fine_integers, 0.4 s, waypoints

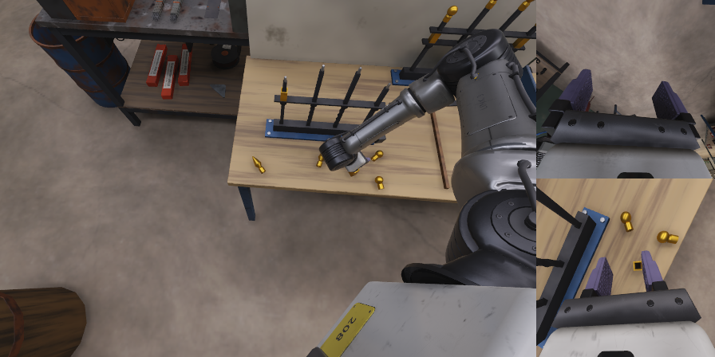R 254 -509 119, -21 -68 -70, -96 29 1, 46. L 304 461 272, 0 0 -100, 0 -100 0, 94. Base. Head -45 69. Camera 200 -40 850, 26 -26 -93, -71 -71 0
25368,-50868,11943,14550,-19490,5981,4632,30364,46103,27237,31409,8,-12,9400,0,0,0,-7829,11958

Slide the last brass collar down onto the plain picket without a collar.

23233,-51064,9609,13758,-20065,5678,4632,30373,46107,27258,31409,2,-8,9400,2,-2,2,-7802,11958
